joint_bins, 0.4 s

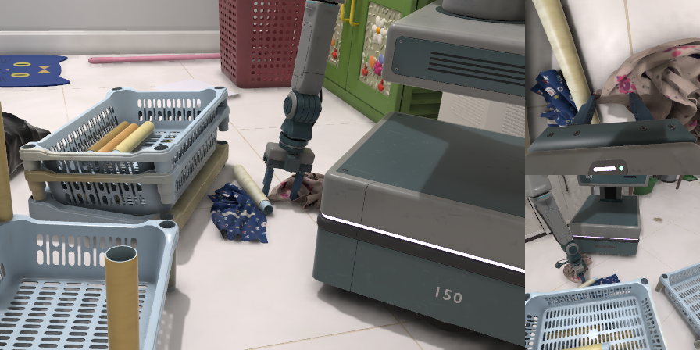R joints 30 98 10 86 12 -7 8, 457 -113 19, 13 10 -99, -78 -61 -16, 61. Torso joints 125. Camera -63 1146 672, 38 -83 -41, -90 -44 7

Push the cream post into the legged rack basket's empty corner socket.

128 128 128 128 128 128 128 172 128
